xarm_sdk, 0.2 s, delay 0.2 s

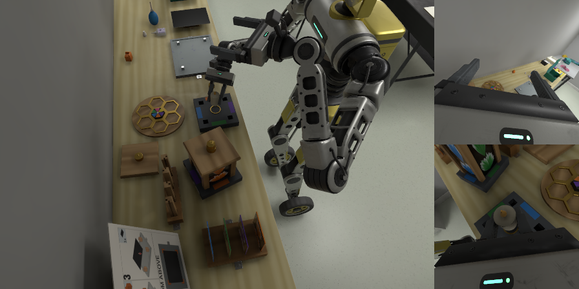R 433 -60 98, 36 67 -64, 88 -47 0, 35. L 422 107 525, 77 -63 -15, -62 -78 6, 110. Base. Camera 543 707 972, -8 -53 -84, -99 16 -1
right.set_servo_cartesian([433.2, -60.2, 97.9, 179.8, -50.0, 62.0])
right.set_gripper_position(273)
left.set_servo_cartesian([421.9, 107.3, 525.3, 157.7, -80.9, -16.7])
left.set_gripper_position(850)
base.move(0.0, 0.0, 0.0)

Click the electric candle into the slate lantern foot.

right.set_servo_cartesian([432.8, -60.4, 60.8, 179.9, -50.1, 61.3])
right.set_gripper_position(196)
left.set_servo_cartesian([422.0, 107.2, 525.3, 157.7, -80.9, -16.7])
base.move(-0.1, 0.0, 0.0)
